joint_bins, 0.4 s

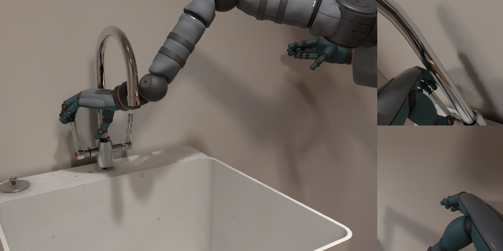R joints -4 43 -14 140 40 -24 63, 385 -33 1111, 24 92 -31, 90 -9 42, 96, tips 15 -12 123, 21 106 124, 4 106 125, -13 107 122, -28 104 102. L joints 114 43 141 79 153 48 43, 431 645 981, 46 27 -85, -60 -61 -52, 62, tips 14 -8 124, 21 -86 126, 4 -86 125, -12 -87 122, -28 -88 110. Torso joints 787. Camera -514 936 1255, 82 -51 -28, -53 -85 0

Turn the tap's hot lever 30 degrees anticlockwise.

128 128 128 128 128 128 128 255 128 128 128 128 128 128 128 128 128 128 128 128 128 128 128 124 131 129 132 131 132 126 166 128 128 128 128 128 128 128 128 128 128 128 128 128 128 128 128
